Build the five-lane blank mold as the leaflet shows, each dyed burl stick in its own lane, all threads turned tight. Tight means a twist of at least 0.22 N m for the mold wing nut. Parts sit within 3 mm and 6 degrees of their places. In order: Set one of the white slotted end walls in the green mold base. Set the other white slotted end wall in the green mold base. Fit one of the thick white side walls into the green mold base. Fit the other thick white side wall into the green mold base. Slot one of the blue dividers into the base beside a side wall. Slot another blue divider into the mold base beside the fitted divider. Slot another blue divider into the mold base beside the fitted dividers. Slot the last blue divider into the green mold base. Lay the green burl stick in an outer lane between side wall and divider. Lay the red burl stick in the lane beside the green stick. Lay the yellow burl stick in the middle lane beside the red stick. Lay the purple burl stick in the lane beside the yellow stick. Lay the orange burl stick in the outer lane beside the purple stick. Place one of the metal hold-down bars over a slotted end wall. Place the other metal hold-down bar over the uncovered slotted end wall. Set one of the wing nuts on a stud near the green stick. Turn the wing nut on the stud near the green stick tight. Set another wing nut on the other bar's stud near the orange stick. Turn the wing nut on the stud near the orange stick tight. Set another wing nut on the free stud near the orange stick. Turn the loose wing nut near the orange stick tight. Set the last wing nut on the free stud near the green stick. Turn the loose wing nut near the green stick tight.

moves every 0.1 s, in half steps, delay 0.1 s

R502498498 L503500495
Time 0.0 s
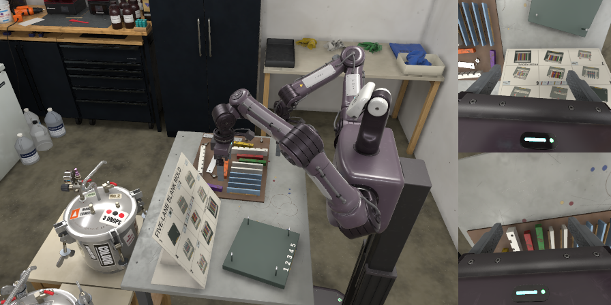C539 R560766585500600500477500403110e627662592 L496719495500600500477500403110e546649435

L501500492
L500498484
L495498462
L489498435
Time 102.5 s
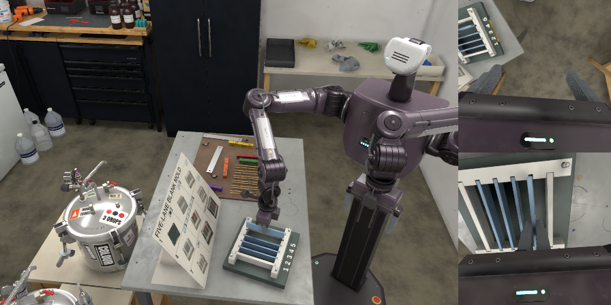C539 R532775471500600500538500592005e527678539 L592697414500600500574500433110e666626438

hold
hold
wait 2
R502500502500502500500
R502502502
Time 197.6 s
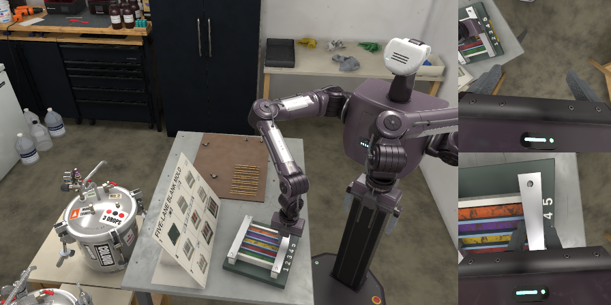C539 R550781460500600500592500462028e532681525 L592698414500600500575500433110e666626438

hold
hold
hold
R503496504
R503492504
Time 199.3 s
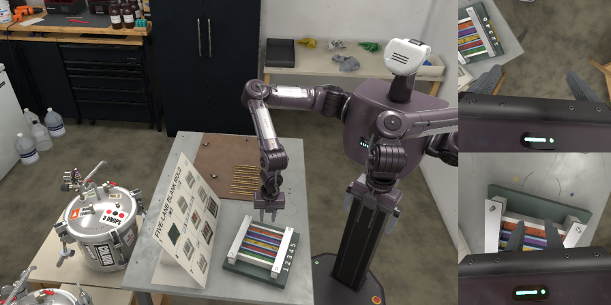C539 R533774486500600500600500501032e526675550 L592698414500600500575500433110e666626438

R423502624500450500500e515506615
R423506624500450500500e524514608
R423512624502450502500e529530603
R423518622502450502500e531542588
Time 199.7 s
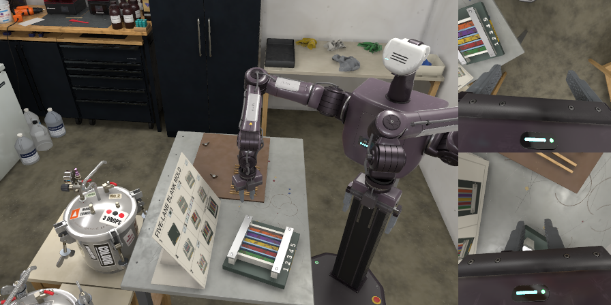C539 R516775514501600499592499538032e530677578 L592698415500600500574500433110e666627438

R423520626502450502500e533538574
R421520627500448502500
R424516620500448502500
R430510615500450502500
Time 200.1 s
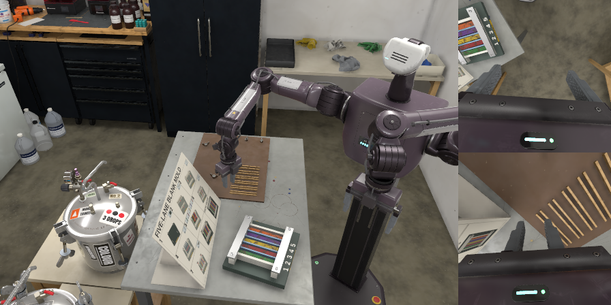C539 R498780542501600500571500570032e538685597 L592697415500600500575500433110e666626438

R440506600502456502500
R453502578502462502500
R465498552500472502500
R482496529500484500500
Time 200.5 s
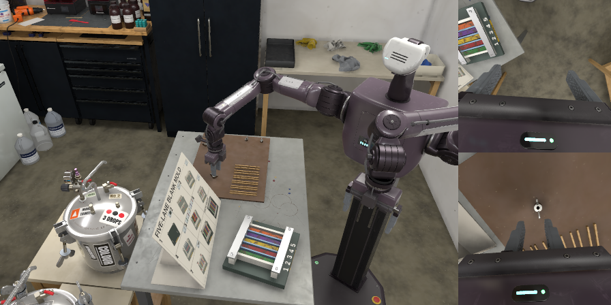C539 R485782563500600500546500589032e542688602 L592698415500600500575500433110e666626437

R494496513500492500500
R501496504500496502500
hold
R502498500
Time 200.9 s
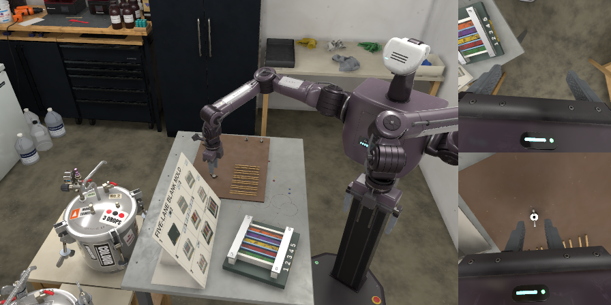C539 R483781565500600500541500591032e543688602 L592698414500600500575500433110e666626437

R502498500
hold
hold
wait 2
R506496499
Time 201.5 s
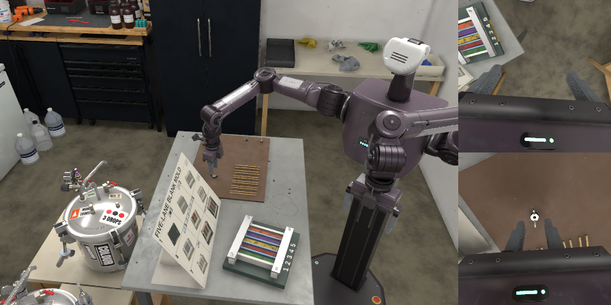C539 R483782565500600500541500591032e543688602 L592698414500600500575500433110e666626437

hold
hold
hold
R504502499
R504506499
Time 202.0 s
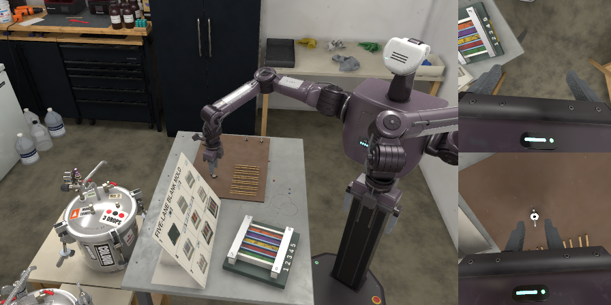C539 R483781565500600500541500591032e543688602 L592698415500600500575500433110e666626437

R504518499
R504530501
R502538502
R504536499
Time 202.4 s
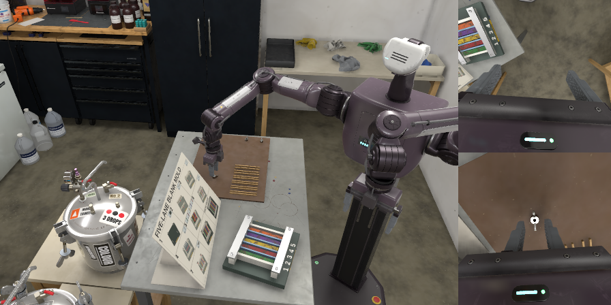C539 R483787565500600500541500591032e542688601 L592698414500600500575500433110e666626437

R504524499
R504512501
hold
hold
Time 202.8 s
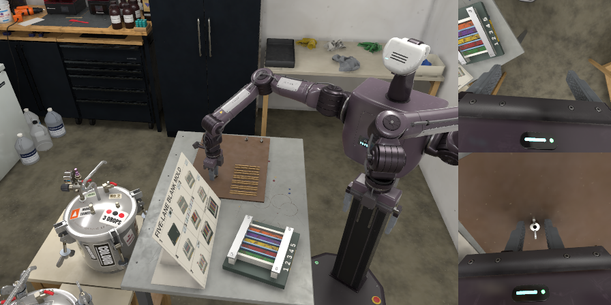C539 R483792565500600500541500591032e540688599 L592698414500600500575500433110e666626437

R504498499500500500468
R502498500
hold
hold
hold
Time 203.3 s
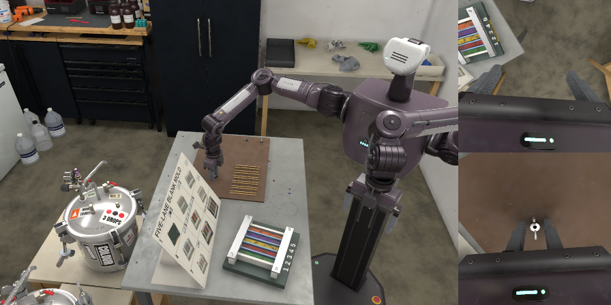C539 R483792565500600500541500591023e540687599 L592698414500600500575500433110e666626437

hold
hold
hold
R504490499
R504480499
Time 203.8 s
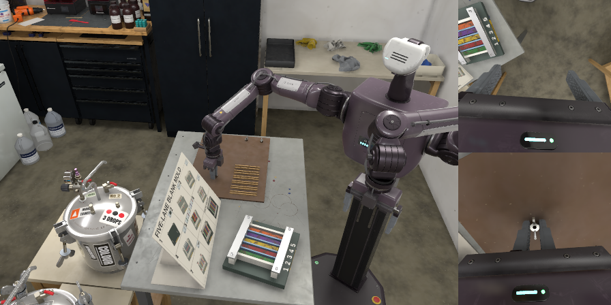C539 R483792565500600500541500591015e540687599 L592698415500600500575500433110e666626437

R504470501
R504466501
R504472499
R506482497
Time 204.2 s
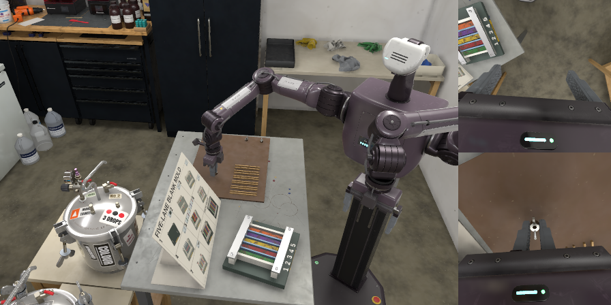C539 R483787565500600500541500591015e541688601 L592698414500600500575500433110e666626437

R508490487
R514494472
R525490448
R537484422
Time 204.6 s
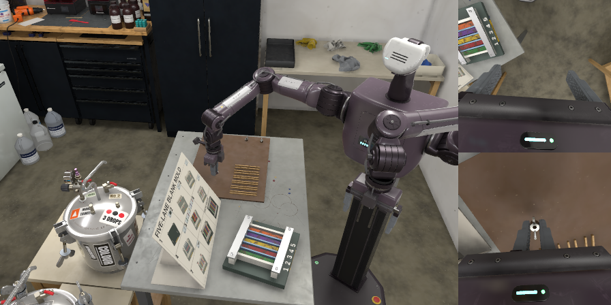C539 R485785562500600500541500591015e541687601 L592697415500600500575500433110e666626437

R548474396
R557466377
R562464368
R561466364
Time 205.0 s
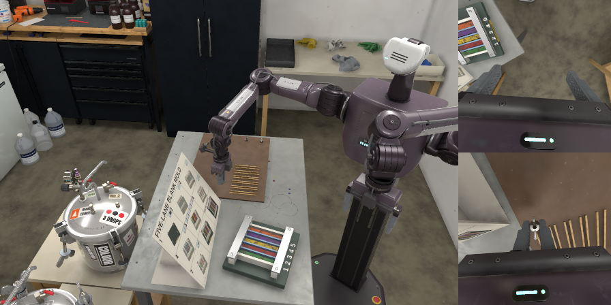C539 R494780540500600500541500591015e537685594 L592698415500600500575500433110e666626437

R561470362
R561476362500498498500
R563484362500496498500e471484381
R563492362498494500500e481478369
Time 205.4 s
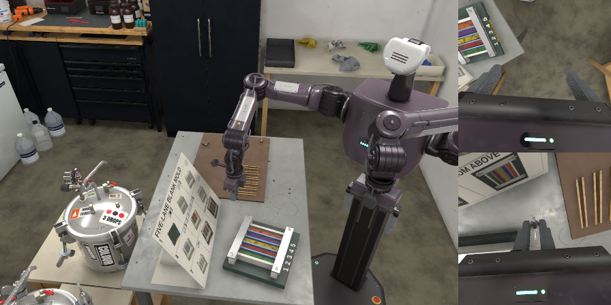C539 R507774509500600501540499592015e528682575 L592698414500600500575500433110e666626438

R561494362498494500500e493478366
R563496364500494500500e504486364
R563498362500494500500
R563498362498494500500e534498360
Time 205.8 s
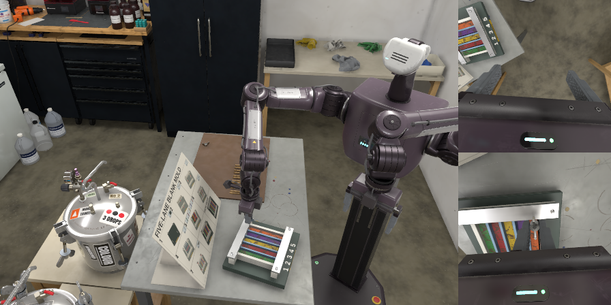C539 R520773478501600501536499593015e526678546 L592698414500600500575500433110e666626438

R561498366498494500500e551492361
R558496372498492502500
R551492392
R542488415498496500500
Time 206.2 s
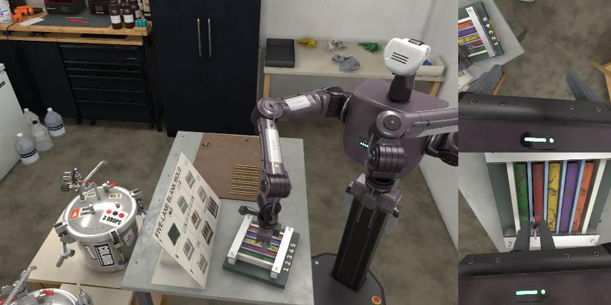C539 R532773447501600501531499595015e536677517 L592698414500600500575500433110e666626438

R528484443498496500500
R516484469
R506490489500498500500
R502494500
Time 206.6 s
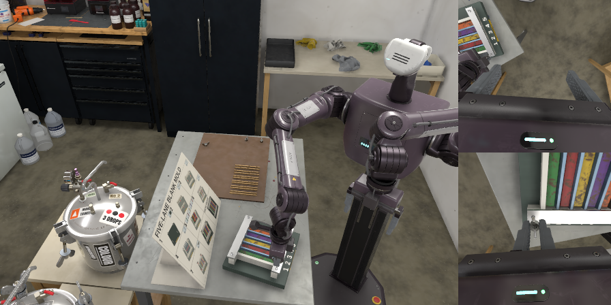C539 R539770432500600500529500596015e546678504 L592698414500600500575500433110e666626438

hold
hold
hold
hold
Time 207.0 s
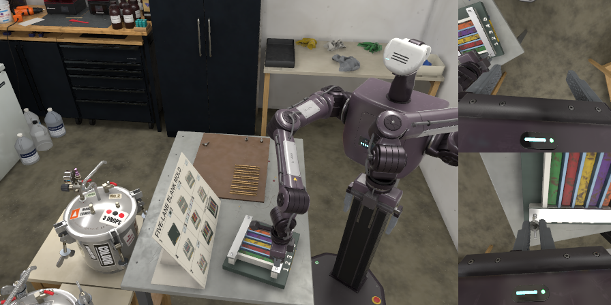C539 R539769432500600500528500596015e546678503 L592698414500600500575500433110e666626438

hold
R501500506
R499500508
hold
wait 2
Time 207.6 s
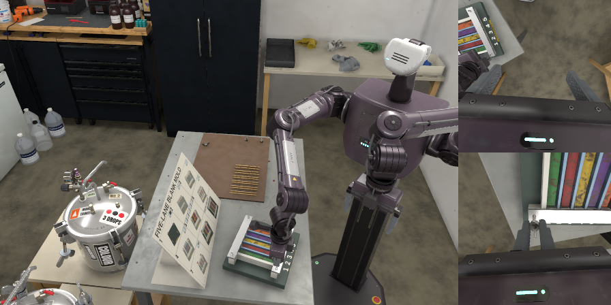C539 R538770433500600500528500596015e546678504 L592698414500600500575500433110e666626438

hold
R503502504
R503506504
R503508504
R502506502
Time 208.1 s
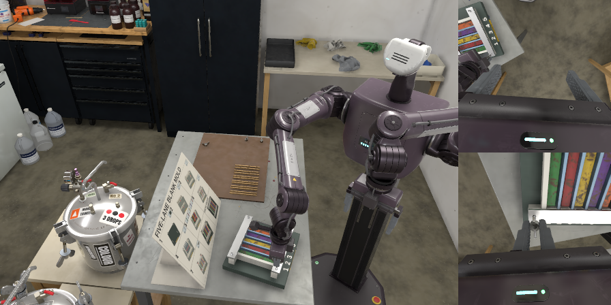C539 R539770432500600500528500596015e546678503 L592698414500600500575500433110e666626438

R500508502
R501508504
R503508504
R503508504
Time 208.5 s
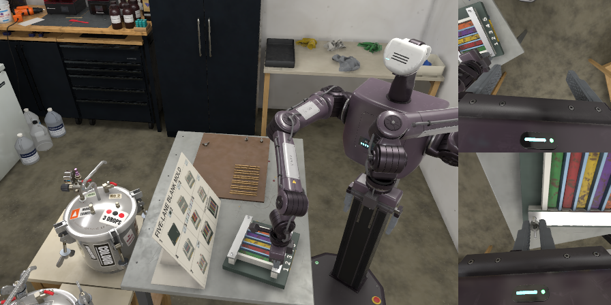C539 R538772432500600500528499596015e546680503 L592698414500600500575500433110e666626438

R503510504
R501510504
R501510504
R503508504
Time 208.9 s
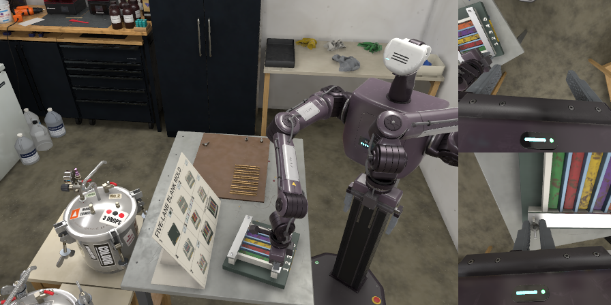C539 R538775432500600500528500596015e546681503 L592698414500600500575500433110e666626438

R503498504
hold
hold
hold
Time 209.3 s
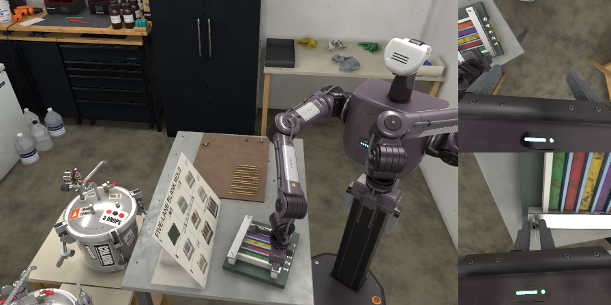C539 R538775432500600500528500596015e546681503 L592698414500600500575500433110e666626438

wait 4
R501500504
hold
R502500502
hold
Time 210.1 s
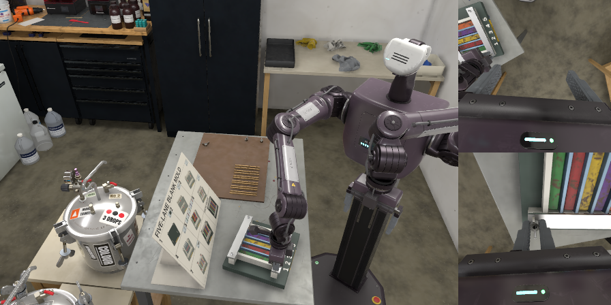C539 R538775432500600500528500596015e546681503 L592698414500600500575500433110e666626438

R503498504
hold
R503498506
hold
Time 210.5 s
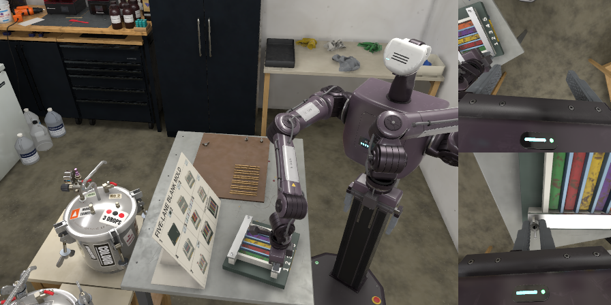C539 R539775432500600500528500596015e546682503 L592698414500600500575500433110e666626438

hold
R501498504
hold
R500498502
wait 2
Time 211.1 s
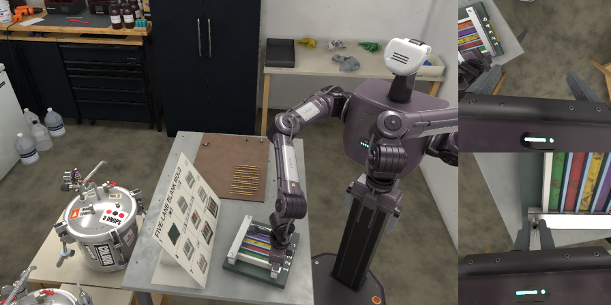C539 R538775432500600500528500596015e546681503 L592698414500600500575500433110e666626438

R503500504
R503502504
R503506504
R503506504
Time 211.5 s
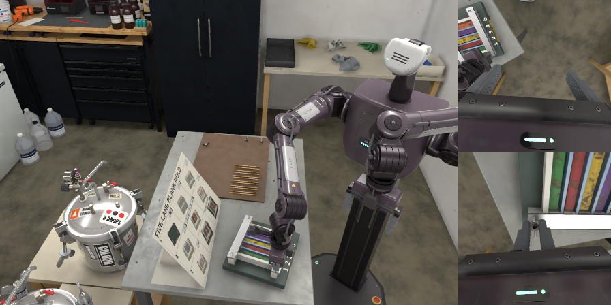C539 R538776432500600500528500596015e546682503 L592698414500600500575500433110e666626438

R503504504
R503502504
hold
hold
R503500504500550500500
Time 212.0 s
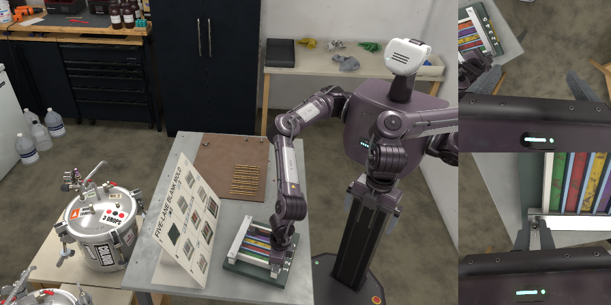C539 R539777432500600500528500596015e547682502 L592698414500600500575500433110e666626438

R503500504500600500500
R503500504500616500500e503516495
R503500504500616500500e505504495 Le490504499
R503500504500616500500e505506493
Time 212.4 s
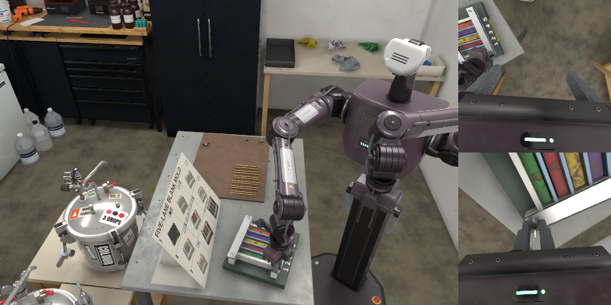C539 R539777432500600500577500563015e546685503 L592698414500600500574500433110e666627438

R503500504500616500500e505504493
R503500504500616500500e505504493
R503500504500616500500e505502491
R503500504500616500500e505508493
